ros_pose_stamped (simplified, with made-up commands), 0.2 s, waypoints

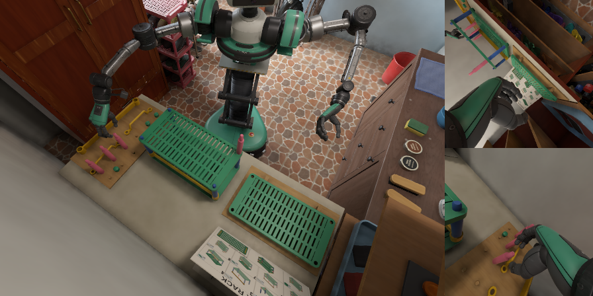R 652 -490 993, 1 0 -100, 100 -9 1, 39, tips 15 20 124, 24 74 126, 6 74 126, -10 40 66, -21 39 60. L 477 459 1013, 91 37 -19, -29 90 33, 34, tips 15 -23 125, 21 -71 125, 4 -71 125, -12 -72 122, -27 -74 109. Base. Camera 1047 101 1820, -45 -10 -89, -22 97 1
right_pose: {position: {x: 0.6524, y: -0.4905, z: 0.9931}, orientation: {x: 0.737, y: 0.676, z: 0.003, w: 0.004}}
right_gripper: {position: 0.0391}
right_thumb: {thumb_x: 0.0147, thumb_y: 0.0198, thumb_z: 0.1243}
right_index: {index_x: 0.0240, index_y: 0.0742, index_z: 0.1255}
right_middle: {middle_x: 0.0063, middle_y: 0.0737, middle_z: 0.1258}
right_ring: {ring_x: -0.0097, ring_y: 0.0399, ring_z: 0.0659}
right_little: {little_x: -0.0215, little_y: 0.0390, little_z: 0.0597}
left_pose: {position: {x: 0.4774, y: 0.4590, z: 1.0134}, orientation: {x: -0.013, y: 0.773, z: 0.226, w: 0.593}}
left_gripper: {position: 0.0335}
left_thumb: {thumb_x: 0.0146, thumb_y: -0.0226, thumb_z: 0.1245}
left_index: {index_x: 0.0206, index_y: -0.0712, index_z: 0.1251}
left_middle: {middle_x: 0.0041, middle_y: -0.0711, middle_z: 0.1252}
left_ring: {ring_x: -0.0124, ring_y: -0.0717, ring_z: 0.1216}
left_little: {little_x: -0.0274, little_y: -0.0739, little_z: 0.1093}
base: {forward: 0.0000, left: 0.0000, turn_left: 0.000}

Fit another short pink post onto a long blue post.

right_pose: {position: {x: 0.6538, y: -0.4912, z: 0.9797}, orientation: {x: 0.737, y: 0.676, z: 0.003, w: 0.004}}
right_gripper: {position: 0.0394}
right_thumb: {thumb_x: 0.0149, thumb_y: 0.0203, thumb_z: 0.1243}
right_index: {index_x: 0.0239, index_y: 0.0738, index_z: 0.1255}
right_middle: {middle_x: 0.0063, middle_y: 0.0733, middle_z: 0.1257}
right_ring: {ring_x: -0.0098, ring_y: 0.0399, ring_z: 0.0659}
right_little: {little_x: -0.0213, little_y: 0.0391, little_z: 0.0591}
left_pose: {position: {x: 0.4775, y: 0.4591, z: 1.0134}, orientation: {x: -0.013, y: 0.773, z: 0.226, w: 0.593}}
left_gripper: {position: 0.0334}
left_thumb: {thumb_x: 0.0146, thumb_y: -0.0227, thumb_z: 0.1245}
left_index: {index_x: 0.0206, index_y: -0.0720, index_z: 0.1251}
left_middle: {middle_x: 0.0042, middle_y: -0.0707, middle_z: 0.1253}
left_ring: {ring_x: -0.0123, ring_y: -0.0711, ring_z: 0.1217}
left_little: {little_x: -0.0274, little_y: -0.0740, little_z: 0.1093}
